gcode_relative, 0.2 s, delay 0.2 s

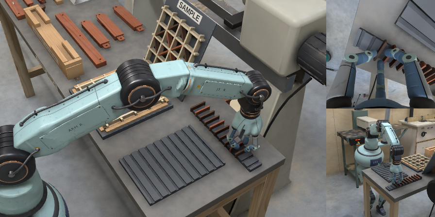R 620 -193 49, 0 -1 -100, 1 100 -1, 21, tips 0 -18 147, 17 9 147, -16 9 146. Base. Camera -65 -781 1092, 38 59 -71, 84 -55 -1

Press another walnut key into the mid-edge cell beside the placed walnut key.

G91 G1 X-0.3 Y0.3 Z-6.9 A0.0 B0.0 C0.0 S21.4
